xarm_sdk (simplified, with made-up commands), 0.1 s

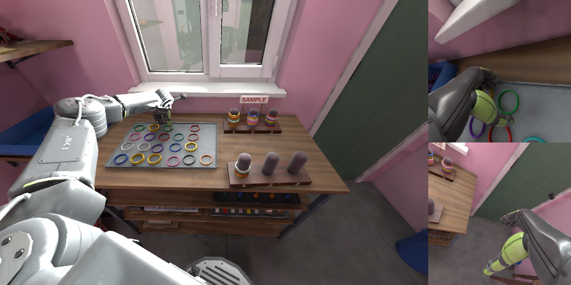R 450 -384 355, 0 0 -100, 100 0 0, 96, tips 15 -12 123, 21 106 124, 4 106 125, -13 107 122, -28 104 102. L 601 532 41, 0 0 -100, -50 -87 0, 74, tips 15 -2 125, 21 -91 126, 4 -91 126, -12 -91 122, -28 -93 108. Base. Head 23 43. Camera 98 32 510, 67 28 -68, 39 -92 0
right.set_servo_cartesian([450.3, -384.2, 354.7, -179.9, -0.1, 90.1])
right.set_gripper_position(850)
right.move_thumb(14.9, -12.0, 123.1)
right.move_index(21.1, 105.6, 124.2)
right.move_middle(3.9, 106.3, 125.3)
right.move_ring(-12.5, 106.7, 121.6)
right.move_little(-28.1, 104.3, 102.2)
left.set_servo_cartesian([601.1, 531.6, 40.6, 180.0, 0.1, -30.0])
left.set_gripper_position(659)
left.move_thumb(14.9, -1.9, 124.8)
left.move_index(21.5, -91.3, 125.7)
left.move_middle(3.7, -91.4, 125.7)
left.move_ring(-12.2, -91.5, 121.9)
left.move_little(-27.6, -93.3, 107.7)
base.move(0.0, 0.0, 0.0)
head.move(22.9, 43.0)

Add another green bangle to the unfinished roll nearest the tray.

right.set_servo_cartesian([450.2, -384.1, 354.8, -179.9, -0.1, 90.1])
left.set_servo_cartesian([600.2, 530.9, 33.4, 179.9, 0.1, -30.0])
left.set_gripper_position(625)
left.move_thumb(14.9, -4.9, 124.8)
left.move_index(21.5, -88.3, 125.7)
left.move_middle(3.7, -86.4, 125.7)
left.move_ring(-12.2, -87.5, 121.9)
left.move_little(-27.6, -84.3, 108.7)
base.move(0.0, 0.1, 0.0)
